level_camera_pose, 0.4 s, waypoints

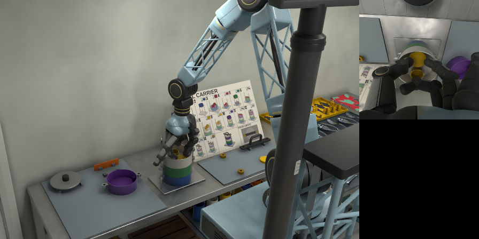R 22 826 1347, -1 100 -1, -85 -1 -53, 25, tips 0 -26 175, 30 123 158, 0 22 177, -30 -25 119. Base. Camera 972, 1 45 89, 100 -2 0
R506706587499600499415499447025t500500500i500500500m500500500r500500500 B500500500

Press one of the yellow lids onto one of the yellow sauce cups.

R506706587499600498415498447009t500504500i500499501m500493500
